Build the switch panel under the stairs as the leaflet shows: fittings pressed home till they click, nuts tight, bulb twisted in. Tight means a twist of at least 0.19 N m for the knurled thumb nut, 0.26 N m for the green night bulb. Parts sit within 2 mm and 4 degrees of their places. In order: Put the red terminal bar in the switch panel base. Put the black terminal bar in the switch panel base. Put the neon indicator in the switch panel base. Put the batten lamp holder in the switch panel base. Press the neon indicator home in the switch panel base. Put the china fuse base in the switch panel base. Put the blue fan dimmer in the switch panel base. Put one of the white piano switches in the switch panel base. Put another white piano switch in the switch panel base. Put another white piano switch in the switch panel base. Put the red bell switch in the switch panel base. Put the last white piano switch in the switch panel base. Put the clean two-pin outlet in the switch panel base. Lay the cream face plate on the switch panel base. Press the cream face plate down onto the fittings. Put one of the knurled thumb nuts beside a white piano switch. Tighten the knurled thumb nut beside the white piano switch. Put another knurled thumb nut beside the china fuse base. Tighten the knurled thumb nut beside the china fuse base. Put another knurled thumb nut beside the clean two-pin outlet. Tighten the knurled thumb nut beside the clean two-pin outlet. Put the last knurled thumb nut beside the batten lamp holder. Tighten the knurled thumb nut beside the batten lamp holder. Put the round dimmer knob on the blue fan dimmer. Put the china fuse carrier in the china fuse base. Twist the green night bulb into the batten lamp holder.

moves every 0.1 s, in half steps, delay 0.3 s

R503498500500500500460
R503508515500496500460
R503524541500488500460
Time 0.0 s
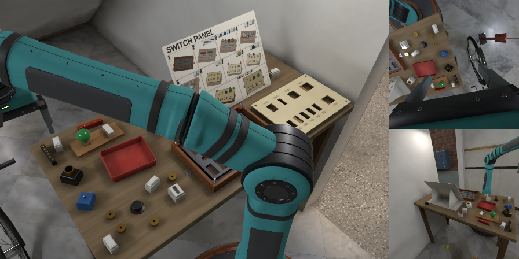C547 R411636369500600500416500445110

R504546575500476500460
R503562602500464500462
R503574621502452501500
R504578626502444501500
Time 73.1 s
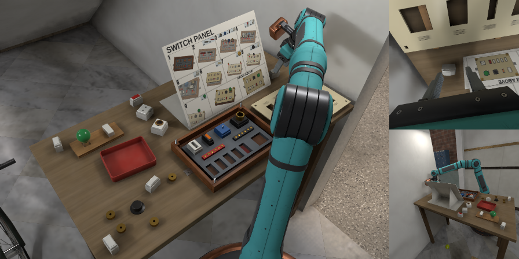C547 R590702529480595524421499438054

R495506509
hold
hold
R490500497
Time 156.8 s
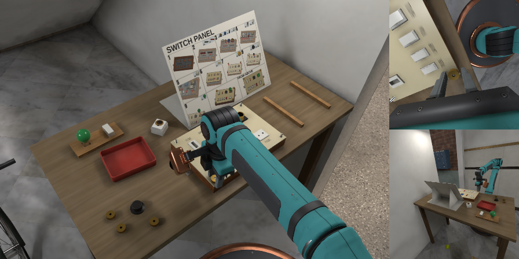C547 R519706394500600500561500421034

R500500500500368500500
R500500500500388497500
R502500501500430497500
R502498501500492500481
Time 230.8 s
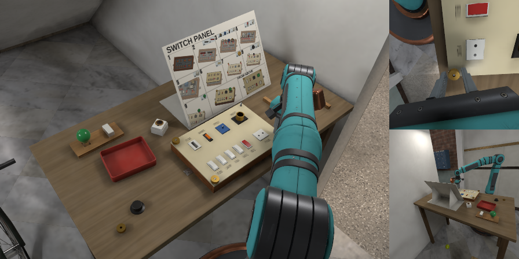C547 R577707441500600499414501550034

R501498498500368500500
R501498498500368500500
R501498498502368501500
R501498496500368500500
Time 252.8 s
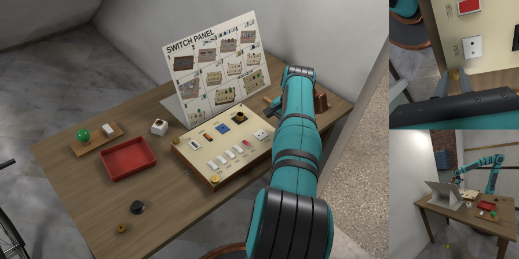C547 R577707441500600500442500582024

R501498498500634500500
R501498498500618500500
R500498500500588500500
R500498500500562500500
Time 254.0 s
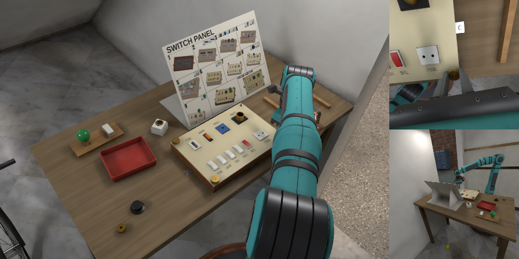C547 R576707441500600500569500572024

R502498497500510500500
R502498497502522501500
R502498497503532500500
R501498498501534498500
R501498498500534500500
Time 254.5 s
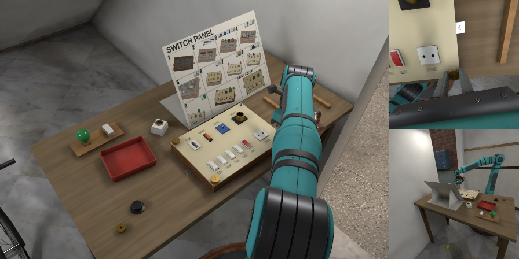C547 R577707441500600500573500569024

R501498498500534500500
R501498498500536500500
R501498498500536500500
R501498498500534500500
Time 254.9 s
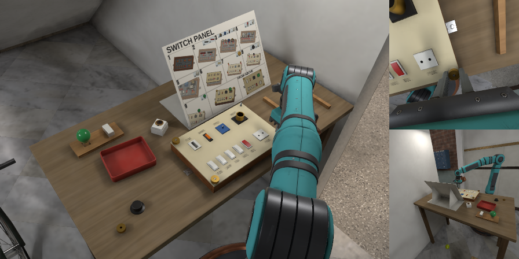C547 R577707440500600500585500553024

R501498498502534501500
R501498498502534501500
R501498498500532500500
R501498498500522500500
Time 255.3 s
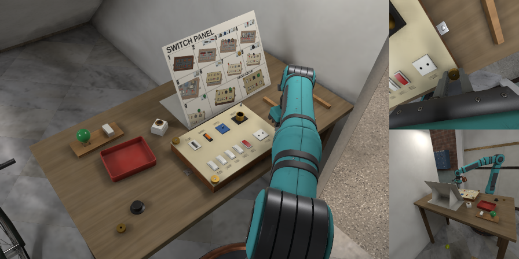C547 R577707440500600500594500534024

R501498498500512500500
hold
hold
hold
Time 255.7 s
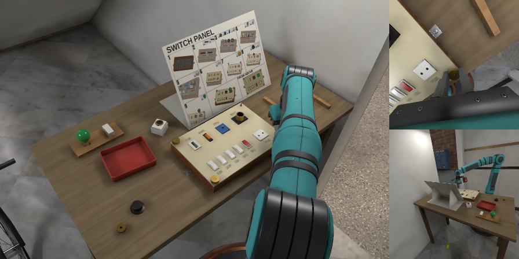C547 R577707440500600500598500520024

R501498498500500500515
R501498498500500500511
hold
hold
hold
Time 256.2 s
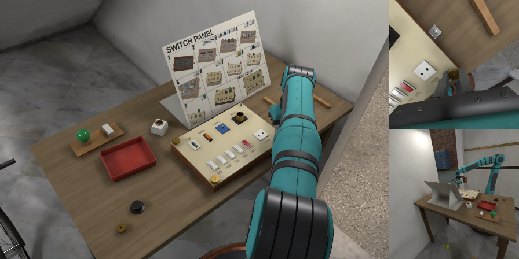C547 R577707440500600500598500519035

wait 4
R500498497
hold
hold
R493468492500498500500
R480444484500494500505
R444438461500484500500
R409452438500476500500
R383472422500468500500
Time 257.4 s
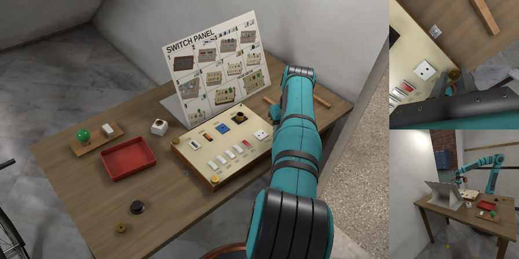C547 R576706440500600500598500519035

R374486414502462501500
R372496413502456501500
R372498413502452501500
R378500418499452502500
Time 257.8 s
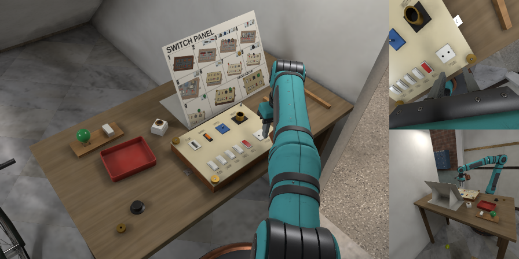C547 R560697430501600500594499534040

R386500422499452502500
R392500427498454503500
R397500430498454503500
R400500433498456503500
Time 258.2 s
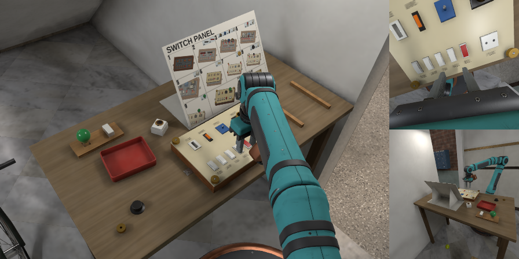C547 R538697415501600501581498559040

R400500436499456502500
R402500437500456503500
R402500437500456503500
R403500435498458503500
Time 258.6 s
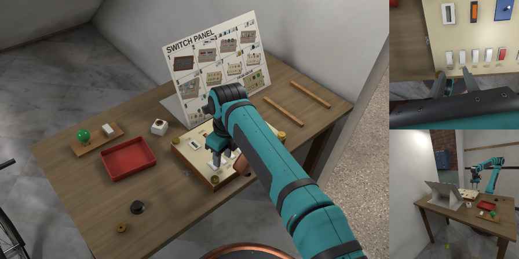C547 R520697403501600500562499578040

R403500435498458503500
R402500437499458502500
R400500436499458502500
R399500434499458502500
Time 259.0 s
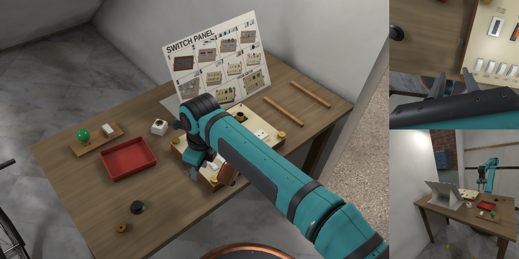C547 R503697392501600501540499592040

R394502431498460503500
R388506428498460503500
R383514425499460502500
R379524421499460502500
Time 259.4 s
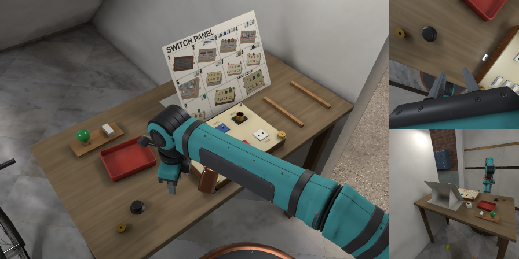C547 R486697381501600501516499599040

R388538426499466502500
R403552435497472500500
R434560455497480500500
R460560473
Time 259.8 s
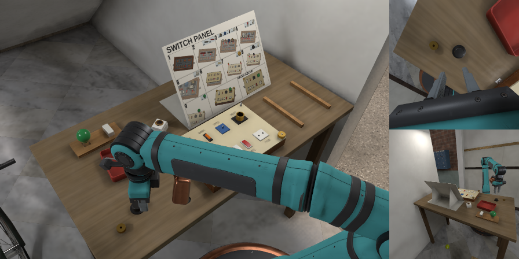C547 R465700368501600501492499600040

R484544488
hold
hold
R501500498
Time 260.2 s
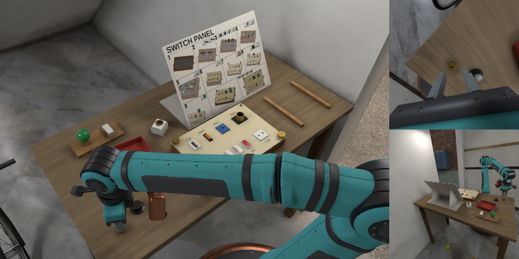C547 R454710361501600501482500598040

hold
hold
hold
hold
R502498501
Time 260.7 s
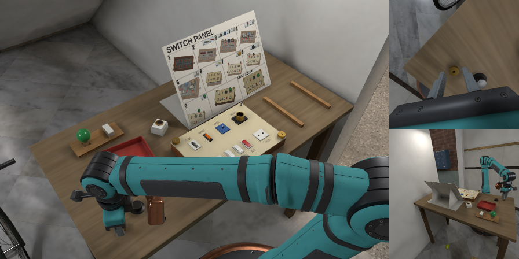C547 R454712360501600500481500598040

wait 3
R502516497
R502530497
R502530497
R501514498500498503475
hold
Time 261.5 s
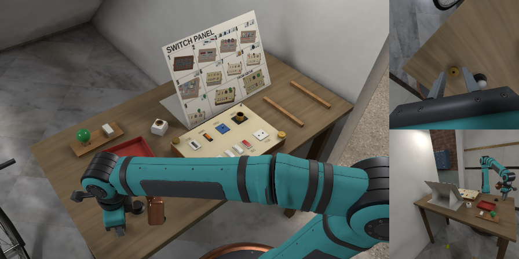C547 R454715360501600500481500598040

hold
R501498498500500500500
R501494498
R504472501500498500500
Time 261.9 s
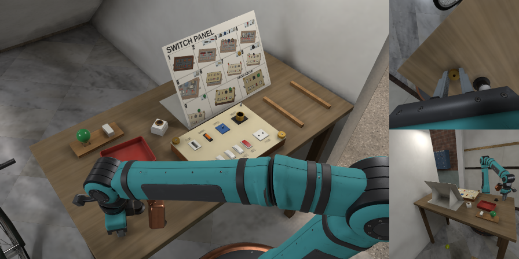C547 R454717360500600500481500598024

R509444507500494500500
R525420530500488500500
R543408555500480500500
R566418581500474500500
R579434599501468498500
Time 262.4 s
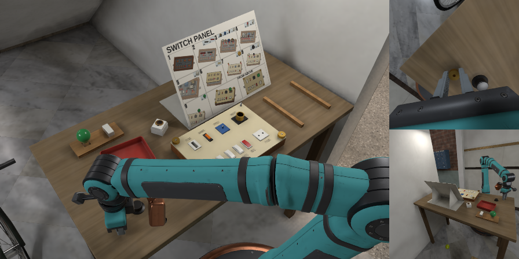C547 R455711361500600500479500598024

R587454608503464500500
R589468612504462498500
R591480614504460498500
R591486614504458498500
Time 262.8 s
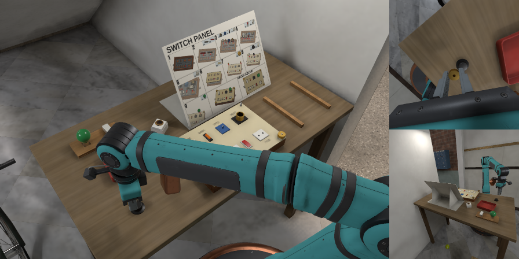C547 R466698375499600499463501593024

R591492614502456497500
R592496615502454497500
R594498616502452497500
R594498619503452500500
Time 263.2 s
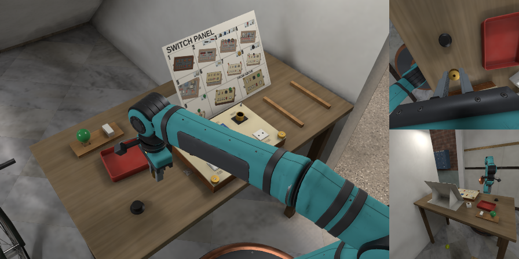C547 R481694395499600499441500581024

R594498619503450500500
R596500620504450498500
R596500620502450497500
R599500620502452497500
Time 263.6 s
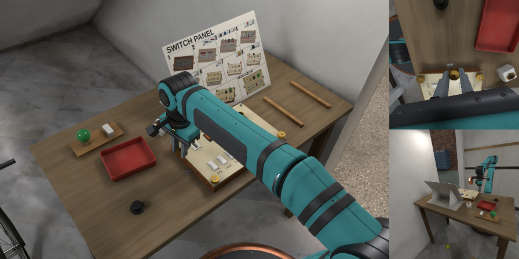C547 R495694413499600499422500563024

R599500620501454498500
R597498619503454500500
R596500620503456500500
R596500620502460497500
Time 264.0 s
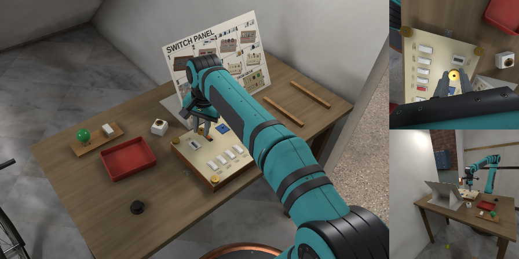C547 R513694436499600499406500534024

R596502620502464497500
R594504616501466498500
R584512606501472498500
R573524592501478498500
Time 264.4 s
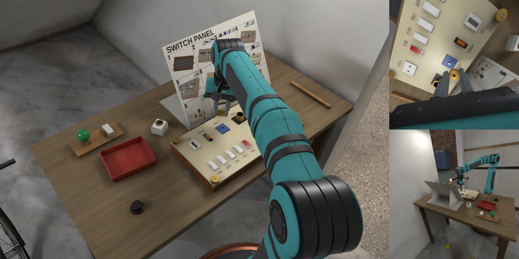C547 R530694457499600500400499508024

R551536564501486498500
R531542535
R513534513
hold
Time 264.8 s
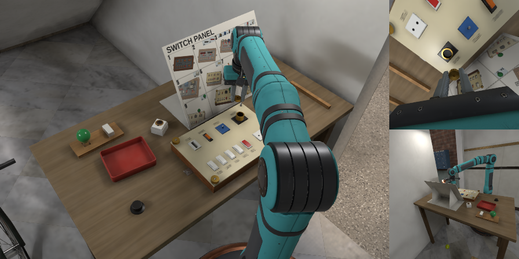C547 R544696475499600500400499492024

hold
hold
R501498498
hold
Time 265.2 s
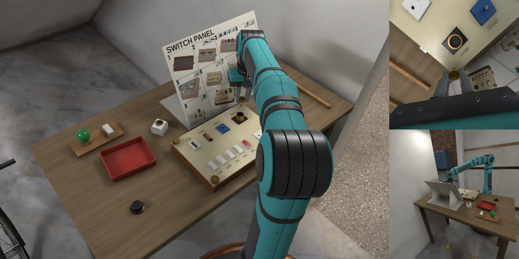C547 R546702478500600500400500490024

hold
R500500497
R498504499
R498508499
R500510497
R500510497
R501510498
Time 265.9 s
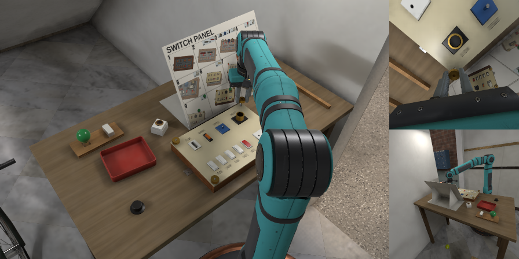C547 R546703479500600500400500490024

R501510498
R501510498
hold
hold
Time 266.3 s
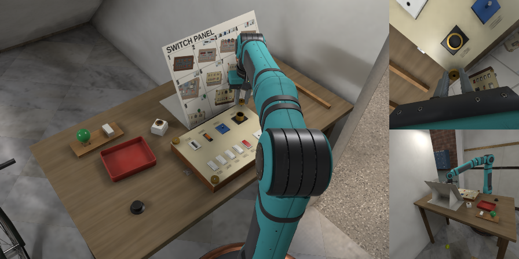C547 R546705479500600500400500490024

R500498497
hold
hold
R501498498
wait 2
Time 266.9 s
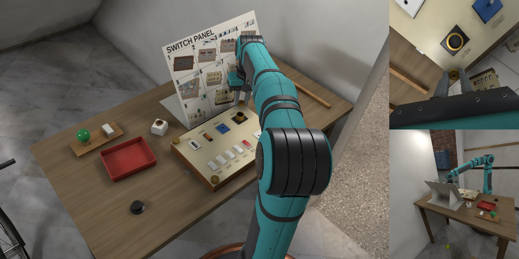C547 R546706478500600500400500490024

R501496498501544498500
R501496498500590500500
R501496498500624500500
R501496498500632500500
R501496498501634498500
R501496498500634500500
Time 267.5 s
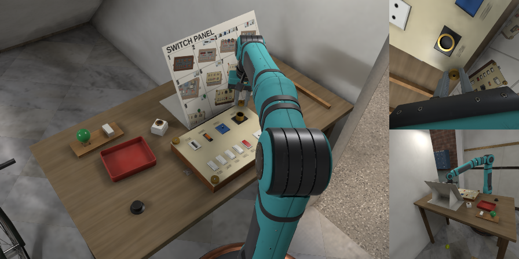C547 R546706478499600500405500532024

R501496498500634500500
R501496498500634500500
R501496498500634500500
R500496500500634500500
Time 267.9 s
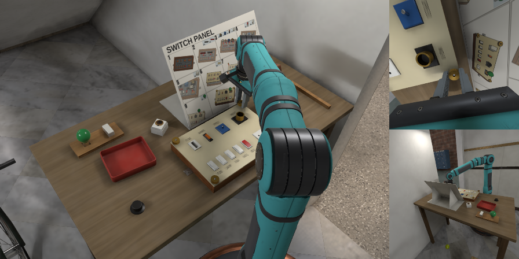C547 R546706478500600500458500591024

R500496500500634500500
R500496500500634500500
R500496500500634500500
R500496500500634500500
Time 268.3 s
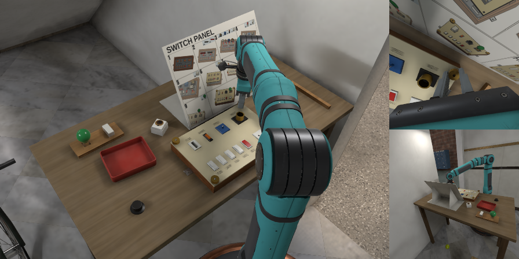C547 R546706478500600500537500593024

R500496500502616501500
R500496500502576501500
R501496498502518501515
R501496498502452501510
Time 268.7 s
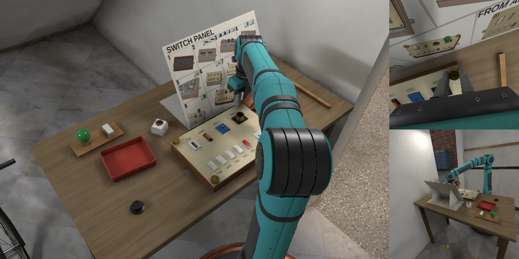C547 R546706478501600500592500538024

R501498498500402500500
R500498497500374500500
R500498497500368500500
R500496497500366500500
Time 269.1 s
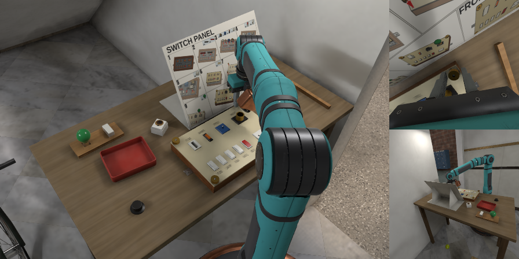C547 R546706479500600500586500550034

R500496497501366498500
R500498497501366498500
R500498497501368498500
R500498497500368500500
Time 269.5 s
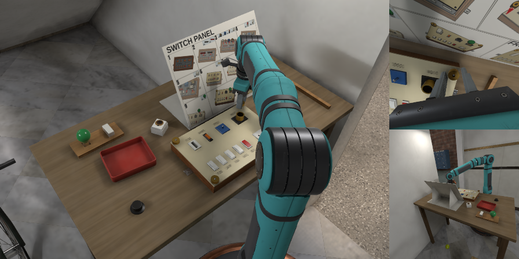C547 R546706479500600500523500597034

R500496497500368500500
R501496498500366500500
R502496497502366501500
R502498497502366501500
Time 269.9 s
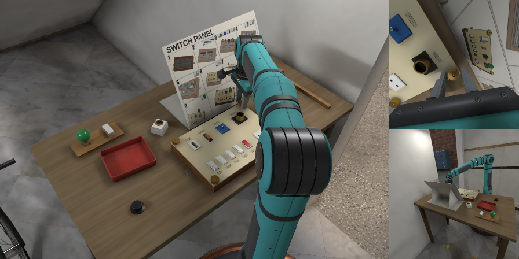C547 R546706479500600500453500588034

R501498496502368501500
R500498497500396500500
R500498497500440500481
R500498497500506500500
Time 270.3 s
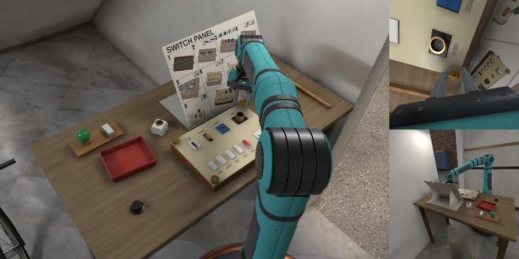C547 R546706479500600500401500516034

R500498497502568501500
R501498498502610501500
R500498497500628500500
R500498497500634500500
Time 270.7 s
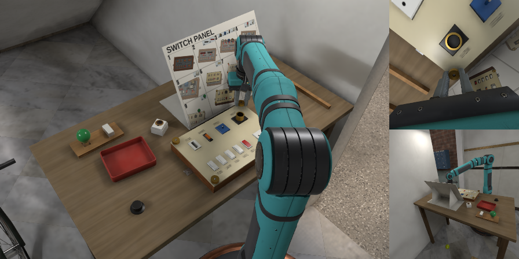C547 R546706479500600500400500506024

R500498497500634500500
R500498497500634500500
R500498497500632500500
R500498497500632500500
